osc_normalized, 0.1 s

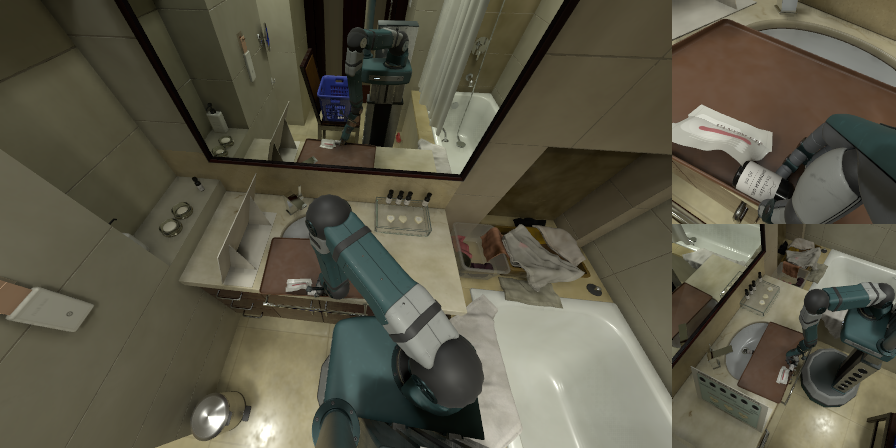R 313 309 805, -31 36 -88, 95 9 -29, 12, tips 15 29 124, 16 67 125, 6 43 71. Base. Head 8 55. Camera 11 183 1754, 57 8 -82, 14 -99 0

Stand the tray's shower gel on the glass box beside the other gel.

[0.023, -0.038, 0.004, 0.000, 0.000, -0.025, 1.00, 0.000, 0.000, 0.000, 0.000, 0.000, 0.000, 0.000, 0.000, 0.000, 0.000, 0.000, 0.000, 0.000, 0.000]
